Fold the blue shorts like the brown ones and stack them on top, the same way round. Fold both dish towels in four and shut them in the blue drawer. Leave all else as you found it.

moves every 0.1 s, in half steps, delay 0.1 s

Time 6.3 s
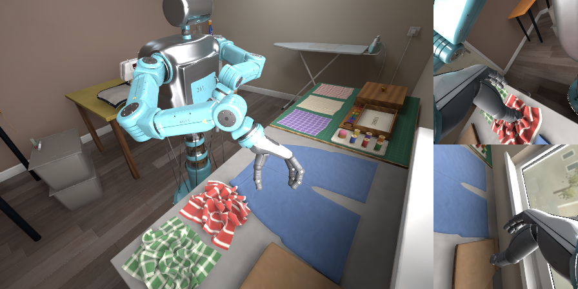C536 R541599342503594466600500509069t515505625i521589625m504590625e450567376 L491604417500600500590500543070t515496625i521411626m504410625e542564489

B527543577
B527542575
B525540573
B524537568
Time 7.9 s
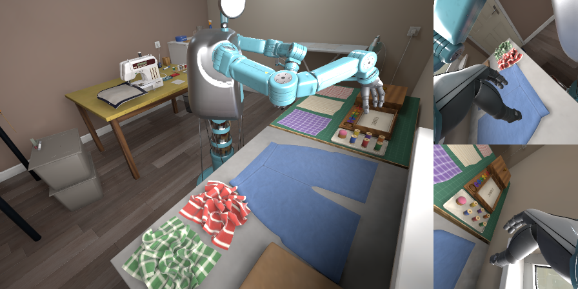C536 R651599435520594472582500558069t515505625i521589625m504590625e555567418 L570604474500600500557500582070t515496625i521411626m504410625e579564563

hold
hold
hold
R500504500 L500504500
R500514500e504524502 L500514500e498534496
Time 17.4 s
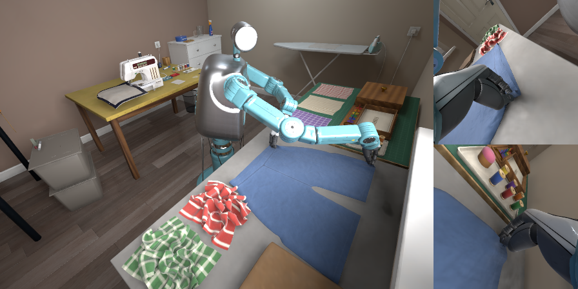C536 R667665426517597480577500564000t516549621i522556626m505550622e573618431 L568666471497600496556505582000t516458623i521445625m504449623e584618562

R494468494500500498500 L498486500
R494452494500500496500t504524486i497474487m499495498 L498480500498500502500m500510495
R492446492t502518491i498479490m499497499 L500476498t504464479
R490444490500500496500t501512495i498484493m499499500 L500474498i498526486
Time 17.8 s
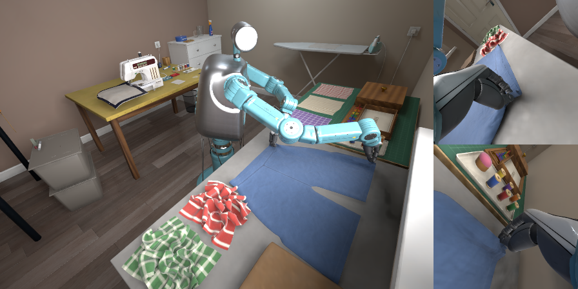C536 R666659425518596480577499564000t516549621i522555626m505549622e571617428 L568663470497600495556506582000t517458623i521445625m505449623e584618562

R490444488t503511495i498484493 L498474498498500500500
R488446486502500496500t504516492i499481491m501498499 L498476498498500502500i498527486m500510494e508484502
R492462490t504520489i498478489m501496498 L500484500e508486502
R496486496500500500500t505523486i499475487m501495497 L500494500e504492502
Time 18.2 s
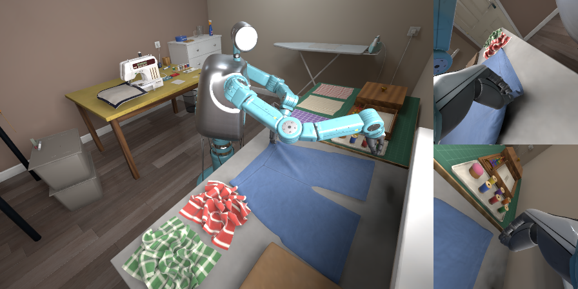C536 R664647423520596480577497564000t514550621i520554626m504548622e568614424 L568658470496600494556508582000t516458623i521445625m505449624e586615562

Rt505526484i498473486m500494497 Lt505463479
Rt505527482i497473485m500493496
R500500500t504520487i498478489m499496498 L500500500
Rt503513492i498484493m500499500
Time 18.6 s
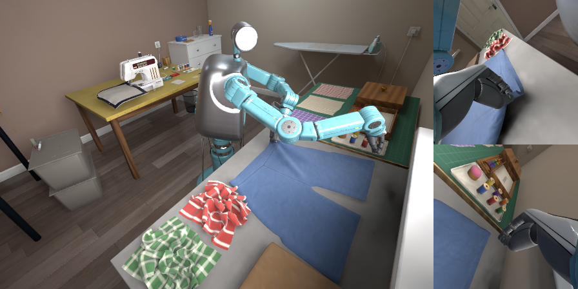C536 R663645422520596480577497564000t514551620i522552625m504548622e568613423 L568657470495600494556508582000t516458623i521445625m505449624e586614562

Rt502505496i500489496m500501501
Rt501498499i501495499m500504503 Lt505464478
Rt499490502i499501501m499506504
Ri499501501
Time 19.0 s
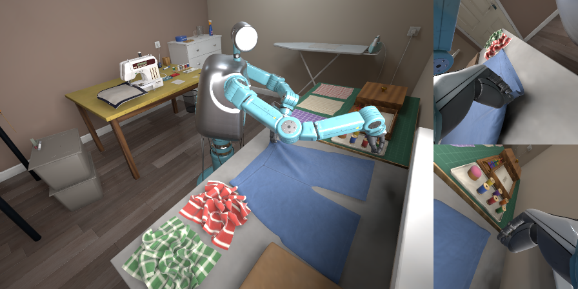C536 R663645422520596480577497564000t515549620i524552625m504548622e568613423 L568657470495600494556508582000t516458623i521445626m505449624e586614562

R500502502502502502500t498492502i499501501m499505502
R500502504t500495501i499502500m500503500
R502504504502502502500t500492502i500509501m501506500
R502506506504504504500t501494502i499506500m501503500
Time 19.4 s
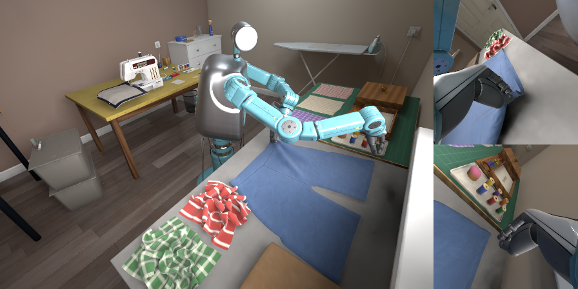C536 R663645422519596481577497563000t513540622i523553627m503555626e568613423 L568657470495600494556508582000t516458623i521445626m505449624e586614562

R502506506504504504500t501492502i500511500m501506500
R502506506504504504500t501496501i500511501m500502500
R500508506504504504500t500495501i500509500m500505500
R500510506504504504500i500503498m500503500
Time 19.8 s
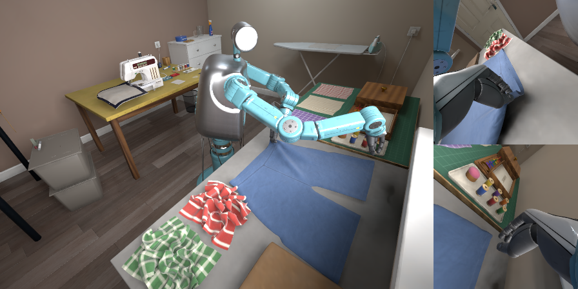C536 R663646424516597483579497561013t514533624i522561627m504560625e570613425 L568657470495600494556508582000t516458623i521445626m505449624e586614562

R502510506504504506500t500496500i499502498m500505500
R502510506504504506500t501497500
R502510506504504504500t501496500i499504500m500504500
R502512506504504504500i500503500m500504500
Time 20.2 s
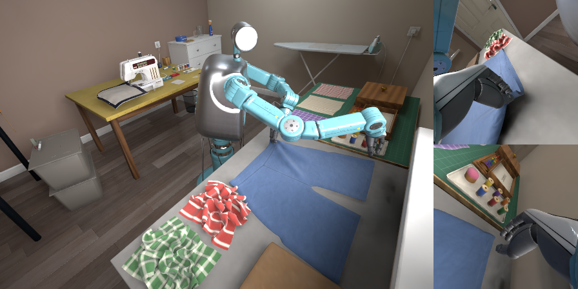C536 R663648425512598486581499559022t514529624i521565626m504565625e571613426 L568657470495600494556508582000t516458623i521445626m505449624e586614562

R502512506504504504500t500495501i500505500m500505500
R502512508504504504500t500496500m500505500
R502512508506506506500t500495500i500504500m500504500
R502512506508506506500t500496500i500504500m501504500
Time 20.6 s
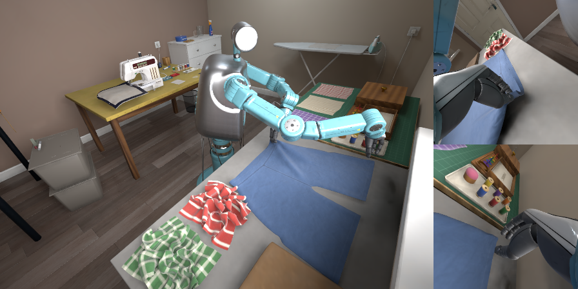C536 R664651427509599489583499556031t515524625i521570626m504570625e572614427 L568657470495600494556508582000t516458623i521445626m505449624e586614562

R504512506508506504500t500496500i500504500m501503500
R504516506508506504500t500496500i500504500m500504500
R502518506506506506500t500495500i500504500m500504500
R502520506506504506500i500504500m500505500
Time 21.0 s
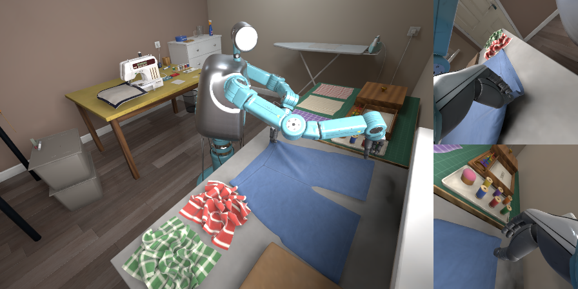C536 R664654428504600494585499552040t515520624i521575626m504574625e574614429 L568657470495600494556508582000t516458623i521445626m505449624e586614562

R502524504506504504500t500496500i500504500
R500528502t500492500i500507500m500507500
R500532502502502502500
R500532502
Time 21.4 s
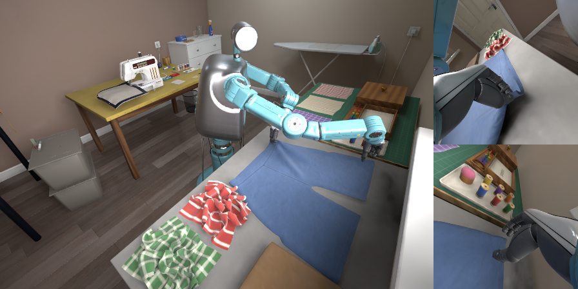C536 R664659429501600498587500550050t515514624i521580626m504580626e575615432 L568657470495600494556508582000t516458623i521445626m505449624e586614562

R500524502
R498516500
R500508500
hold
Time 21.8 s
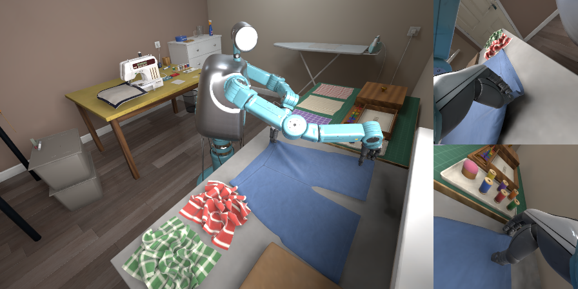C536 R664664429500600498587500549060t515509624i521584626m504584625e576616433 L568657470495600494556508582000t516458623i521445626m505449624e586614562

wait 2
R500500500
R500502500
R500506500
R500506500
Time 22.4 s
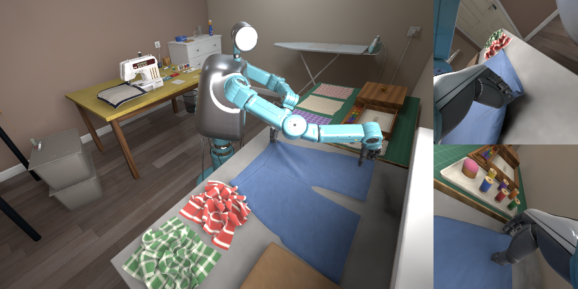C536 R664665429501600498587500549060t515509624i521584626m504584625e576616433 L568657470495600494556508582000t516458623i521445626m505449624e586614562

R500506500
R500506500
R500508500
Rt501500500
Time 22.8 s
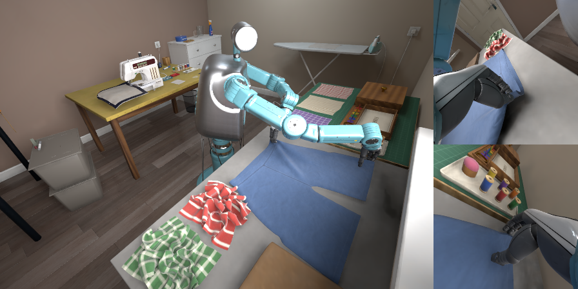C536 R664666429501600498587500549060t515509624i521584626m504584625e576617433 L568657470495600494556508582000t516458623i521445626m505449624e586614562

Rt501503500i500498500m500498500
R498506498t501509500i500496500
R496506498t501519498i500490499m500494499
Rt502533494i499481497m500490498
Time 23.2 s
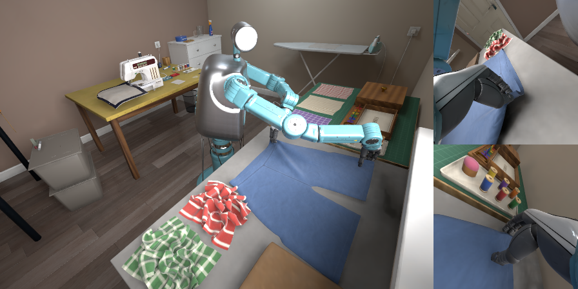C536 R664666429500600498587501549056t515511624i521581626m504582626e576616434 L568657470495600494556508582000t516458623i521445626m505449624e586614562

R496508500t504543487i499474494m500484496
R498506500t503533489m500486497
R498502498t501517494i500489497
R498500498t499498502i500501501m500499501
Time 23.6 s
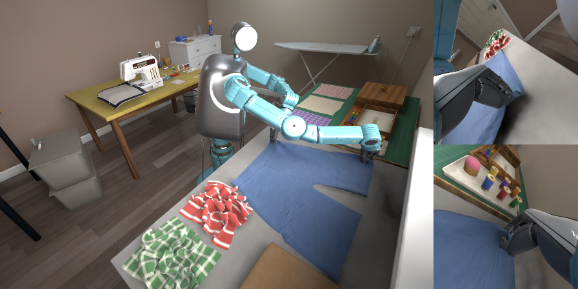C536 R663667429500600498587501549003t518546617i520560622m504567622e575617433 L568657470495600494556508582000t516458623i521445626m504449624e586614562

Rt498484506i500508503m500505503
R498502498t497475507i501513503m500508503
R496502498i501509502m500504502
R494504496500500500500t498481504i501506502
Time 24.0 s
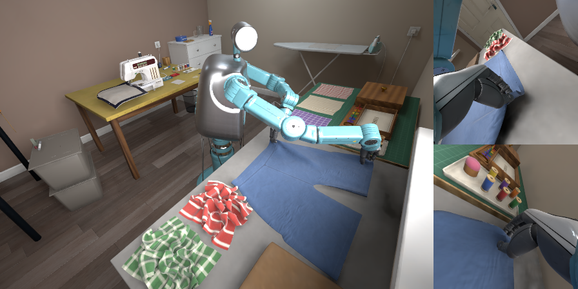C536 R663666429501600498587500549023t516532622i521569625m504571625e575618432 L568657470495600494556508582000t516458623i521445626m504449624e586614562

Rt498488502i500499500m500498500
R496508498t499490501i500498500m500498500
R494510496t499499501i500496500m500497500
Rt501509499i500495499m500498500
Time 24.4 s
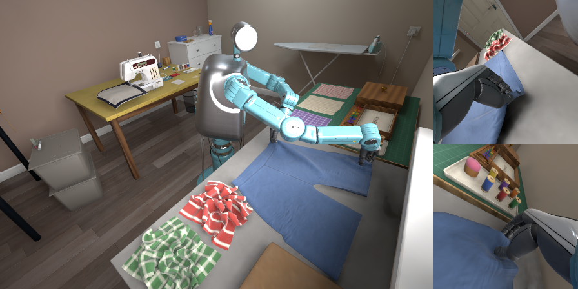C536 R663666429501600498587500549033t515522624i521570625m504570625e574618432 L568657470495600494556508582000t516458623i521445626m504449624e586614562

R494510496t502524494i499486496m500494498
R494510498t504538485i499477492m500489496
R496508498t505538482i499477491m500487495
R498502498t504526486m500490496
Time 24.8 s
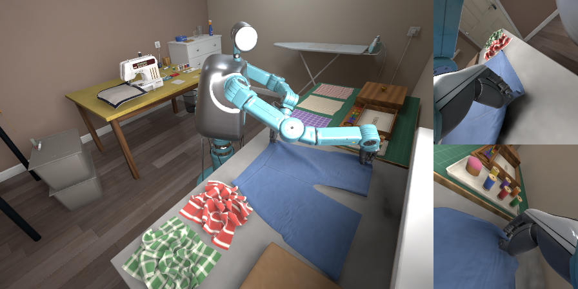C536 R661666428501600498587500549002t516543620i521558622m504562623e573618431 L568657470495600494556508582000t516458623i521445626m504449624e586614562

R498504498i499482492m500492497
R498506498t503523488i499480492m500492498
R496506498t503523488i498479491
R496506498t503523488i496478491m501492498
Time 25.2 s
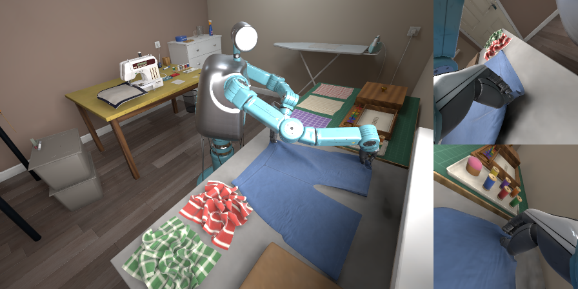C536 R661666428501600499587500549000t517548618i526557623m504558622e572619430 L568657470495600494556508582000t516458623i521445626m504449624e586614562

R496506498t504523488i491482492m501490497
R496506498t505523487m501489496
R496508496t506524486i493480490m500488495
R494508496i491482492m500487495
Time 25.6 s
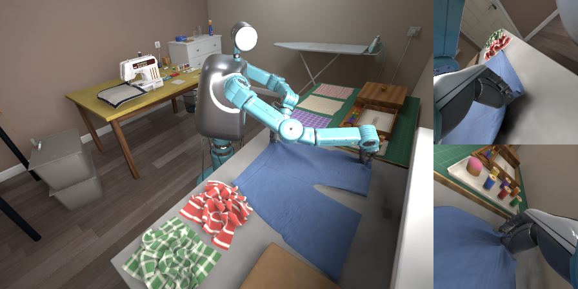C536 R661666428501600499587499549000t514549619i529553623m504559624e572619430 L568657470495600494556508582000t516458623i521445626m504449624e586614562

Rt506524486i491482491
Rt507525486i495479490
Ri497478488m502486494
Rt508525485i496478488
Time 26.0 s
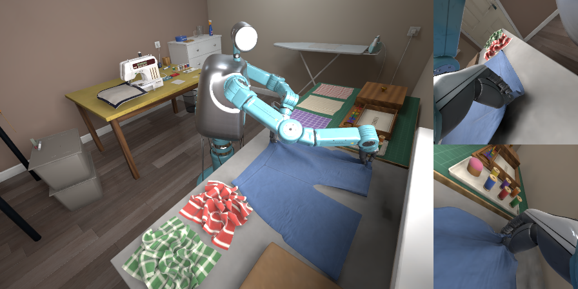C536 R660666427502600499587499549000t511550619i522554624m502559624e571619429 L568657470495600494556508582000t516458623i521445626m504449624e586614562

Rt509526485i497477488
Rm502485494
hold
Rt509526484i496476487m502484493
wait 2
R496506496
R496500496 L500498500
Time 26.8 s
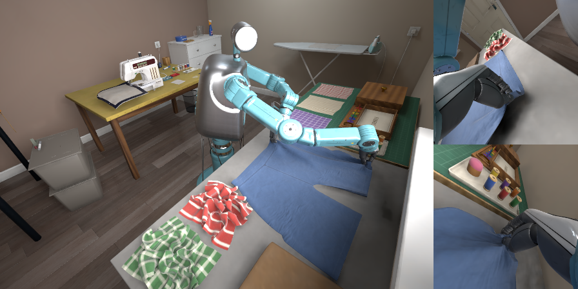C536 R660666427502600499587499549000t511550620i523555625m502559625e571619429 L568657470495600494556508582000t516458623i521445626m504449624e586614562

R496488494498500500500 L500496500
R496476494498498498500 L500494500
R494462494498498496500t509527483 L500492500498500500500
R494456494498498494500 L498490498e506488502
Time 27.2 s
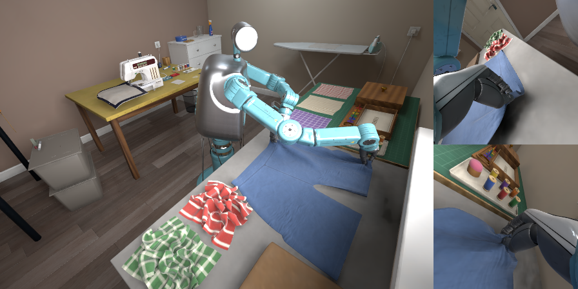C536 R659664426502600498587499550000t511550620i523554625m502559625e570619428 L568656470495600494556508582000t516458623i521445626m504449624e586614562

R492454490496498494500 L498490498498500502500e508482502
R492454490496498496500 L498490498e506482502
R490452490498498496500 L500490500
R490452490498498496500 L498488500498500500500
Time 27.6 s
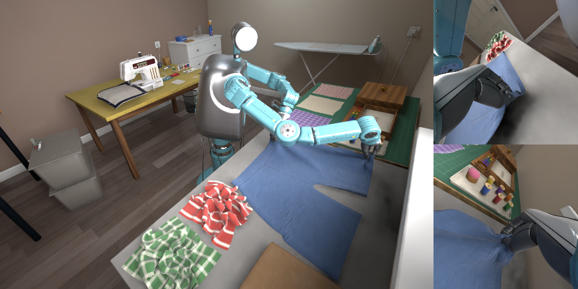C536 R658654424506600495586497551000t511550620i523554625m502559625e567617424 L567654470495600493556509582000t516458623i521445626m504449624e588611563

R490454488498498494500 L498488498
R490454488498498494500 L500488498498500502500
R488456486498498494500 L498488498
R488456486498496494500 L498488500498498502500
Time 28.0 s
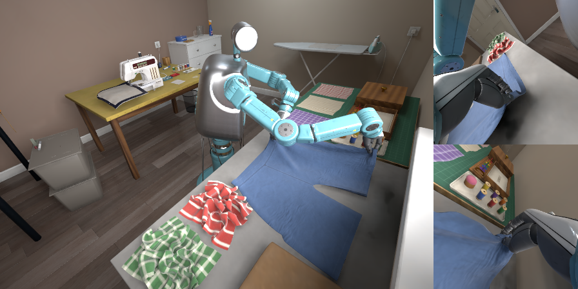C536 R656644422510599494585495552000t511550620i523554625m502559625e564615421 L567651469494599491556511582000t516458623i521445626m504449624e588610563

R486456484498496494500 L498486500
R486456484498498494500 L498486498496500502500e506486504
R484458482498498494500 L498486498e506482502
R484460482498498494500 L498488498498500502500e506484502
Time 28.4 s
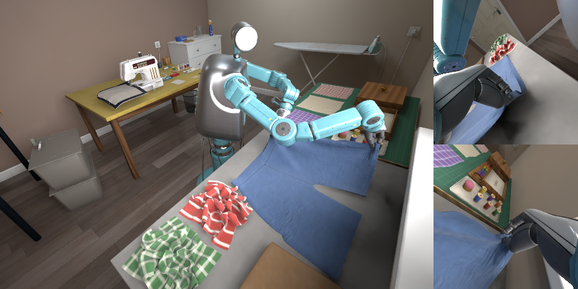C536 R653634419515599492584492554000t511550620i523554625m502559625e562612417 L567649469493599489556513582000t516458623i521445626m504449624e589608563

R482460480498498494500 L498488498498500502500e504490502
R482460480498498494500 L498486498498500502500
R482458478498498494500 L498484498496500502500
R482462478500496496500 L496486498
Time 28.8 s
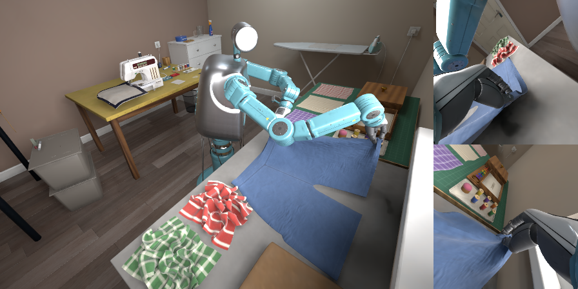C536 R650626414519598491582489556000t511550620i523554625m502559625e558609414 L566646468492599488556515582000t516458623i521445626m504449624e589606563

R484468480500498496500 L498488500498500502500e502490502
R488476484498498496500 L498490500e504486502
R492484490 L498494500e504486502
R496490494500500498500 Le502488500
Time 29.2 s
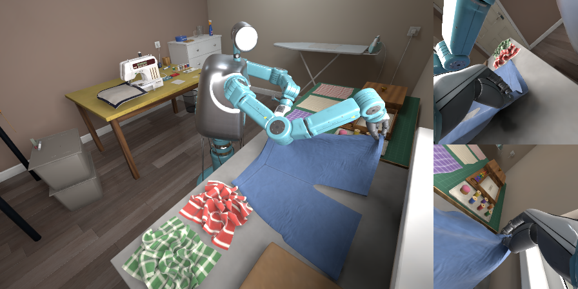C536 R646619410523597491581487557000t511550620i523554625m502559625e556606412 L566643468490599486556517581000t516458623i521445626m504449624e590604564

hold
hold
R500500500 L500500500
hold
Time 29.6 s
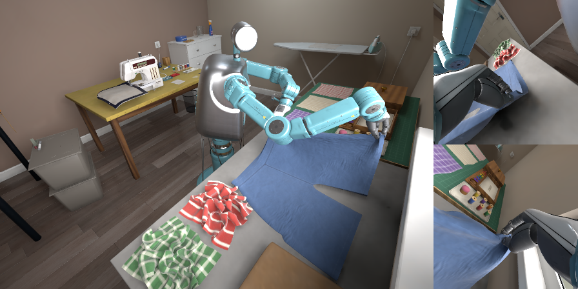C536 R646617410524597491581486557000t511550620i523554625m502559625e556606412 L566643468490599486556517581000t516458623i521445626m504449624e590602564

hold
hold
hold
hold
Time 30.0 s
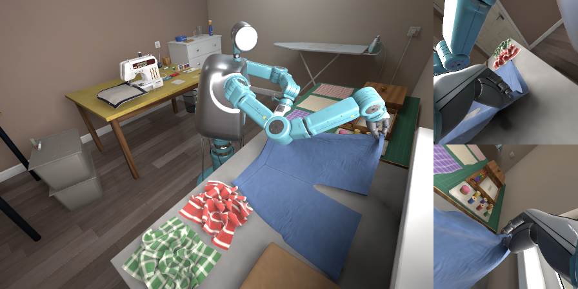C536 R646618410524597491581486557000t511550620i523554625m502559625e556606412 L566643468490599486556517581000t516458623i521445626m504449624e590602564

hold
hold
hold
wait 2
B498497499
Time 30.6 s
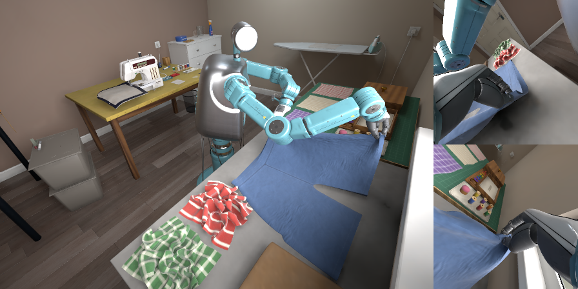C536 R646618410524597491581486557000t511550620i523554625m502559625e556606412 L566643468490599486556517581000t516458623i521445626m504449624e590602564

B493489496
B485478493
L496500496500500500500 B478468490
B472460487
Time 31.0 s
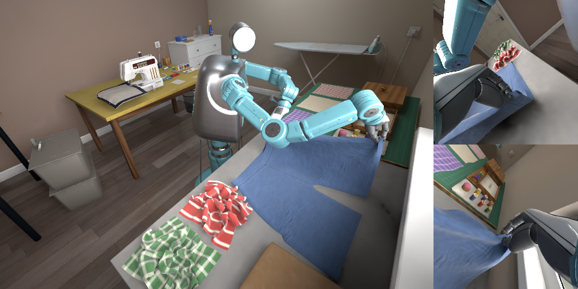C536 R640618401523597490582486556000t511550620i523554625m502559625e551606407 L560643461490599486557517580000t516458623i521445626m504449624e587602558

B468454485
B466450484
B465449484
B466451484
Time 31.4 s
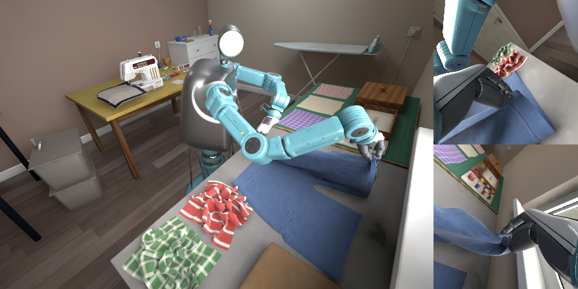C536 R618618374523597489584486552000t511550620i523554625m502559625e531606385 L541643437489599486561517578000t516458623i521445626m504449624e574603535

B469454485
B473460487
B478468490
B485478493
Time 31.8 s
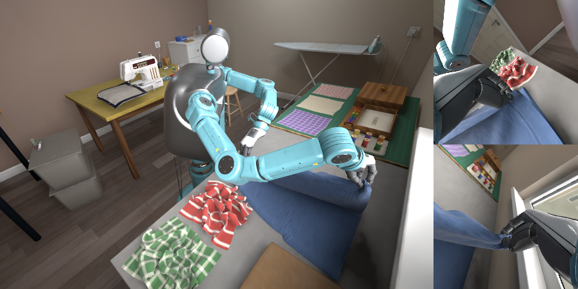C536 R597618350523597489586486549000t511550620i523554625m502559625e509606364 L523643416489599487564517575000t516458623i521445626m504449624e559602511

B492489496
hold
hold
hold
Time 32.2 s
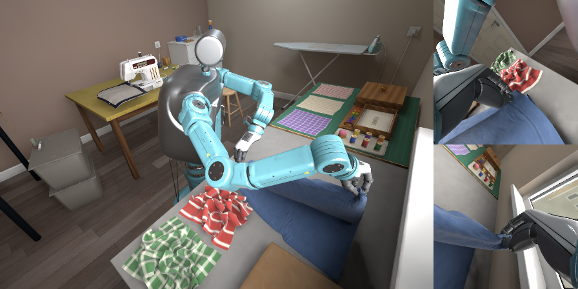C536 R591618345522597488587486548000t511550620i523554625m502559625e502606358 L518643412489599487565517574000t516458623i521445626m504449624e554602504

hold
hold
hold
hold
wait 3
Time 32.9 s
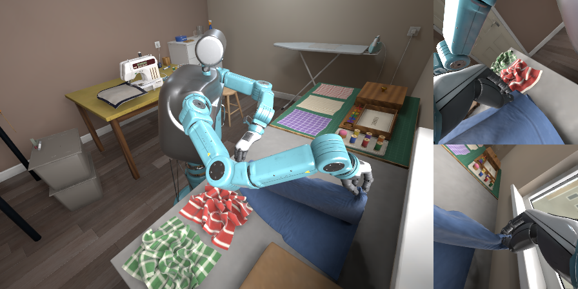C536 R592618345522597488587486548000t511550620i523554625m502559625e502606358 L519643412489599487565517574000t516458623i521445626m504449624e554602505

R500500500
R500504500
R500510500500498500500 L500502500
R500518500500496498500 L502506502502500498500
R498526502498494496500 L502510502
R498536502498492496500 L502514502502498498500
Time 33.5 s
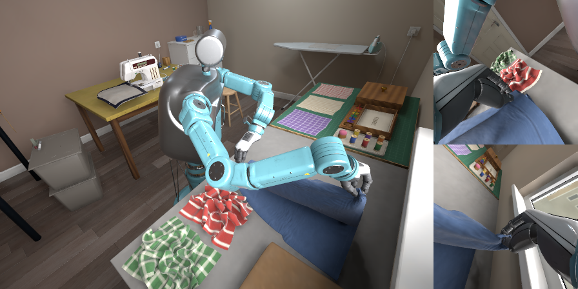C536 R592620345523597489586485549000t511550620i523554625m502559625e502607358 L519643412489599488565517574000t516458623i521445626m504449624e554603505

R498542502498492496500 L502516502502498498500
R498546500498492496500 L504518502502498498500
R498546500498490496500 L504518500504500496500
R496546500500490496500 L502516500
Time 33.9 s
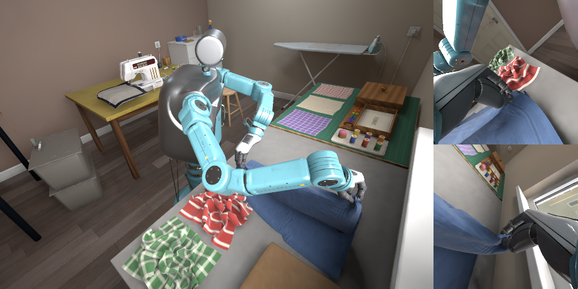C536 R591628346527596488582484554000t511550620i523554625m502559625e498611358 L519647413491599489564515575000t516458623i521445626m505449624e554604505

R496544498500492494500 L500516500502500498500
R492542494498492494500 L498518500502498498500
R488542488498492496500 L498518498502500498500
R484540482498494496500 L498518496502500498500
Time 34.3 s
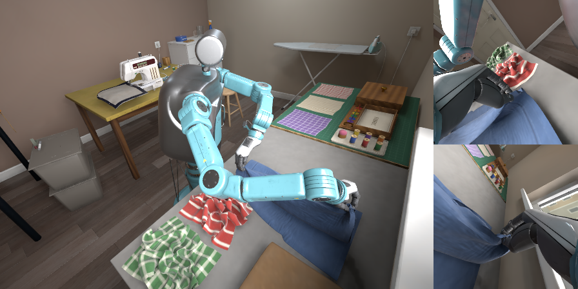C536 R591638345531595490578481560000t511550620i523554625m502559625e496615358 L520650413493599491564512576000t516458623i521445626m504449624e553604504

R482538478498494494500 L498516496502500498500
R482530480498494494500 L498514496502500498500
R484524482498496496500 L498512496502500498500
R488516488498496498500 L498508498
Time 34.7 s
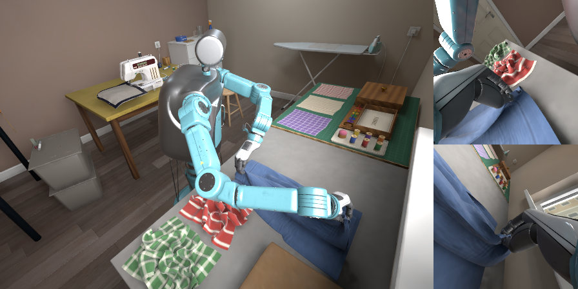C536 R587645341535593490574479564000t511550620i523554625m502559625e492618358 L519654412494600493564510576000t516458623i521445626m504449624e552606502

R494510492 L498504500
hold
hold
L500500500
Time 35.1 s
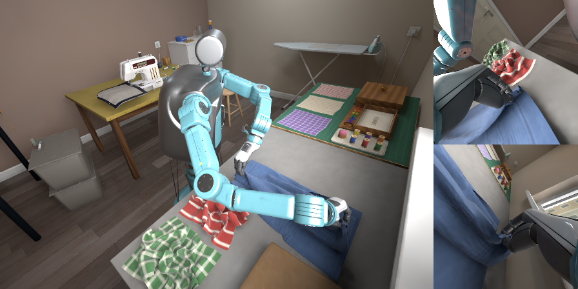C536 R586648339536593490573478565000t511550620i523554625m502559625e491619358 L519655412494600493564509576000t516458623i521445626m504449624e551606502

R498500500
hold
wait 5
R498500496 L500500498
R496502494 L498502498498500500500
